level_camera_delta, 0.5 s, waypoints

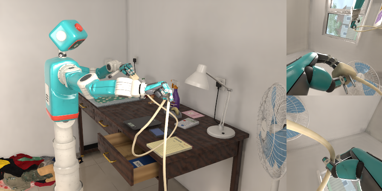R 95 253 827, 72 58 -38, 67 -72 17, 0, tips 28 31 77, 14 27 80, 2 21 79, -7 28 37, -14 28 33. L -56 280 1330, 70 57 -44, -21 75 63, 19, tips 10 -14 82, 17 -43 83, 5 -43 83, -6 -28 37, -14 -27 33. Camera 832, 0 28 96, 100 0 0

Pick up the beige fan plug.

R498513504500504501500t487514494i497492496m499496497r500499501l500500500 L511497474506511503485t505474490i497515494m498512494r500500500l500500500
